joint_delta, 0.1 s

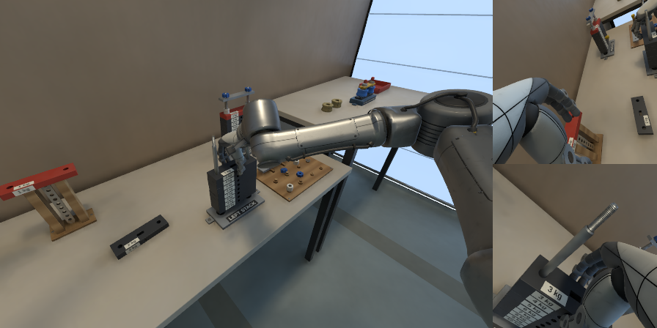R joints 86 55 -84 118 52 -59 64, 666 -75 178, 10 -5 -99, 88 48 6, 50, tips 13 19 134, 27 85 135, 8 86 136, -11 47 60. L joints 108 106 -85 120 109 -63 13, 534 417 372, 0 0 -100, -91 42 0, 62, tips 12 -12 134, 25 -90 136, 7 -89 135, -11 -44 71. Torso joints 617. Base. Head -11 36. Camera 141 -15 571, 79 -15 -59, -19 -98 0

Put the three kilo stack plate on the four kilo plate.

R500499500499501500499517t499492500i499507500m499508500r500497507 L500500500500500500500500t500500500i500500500m500500500r500500500 B500500500
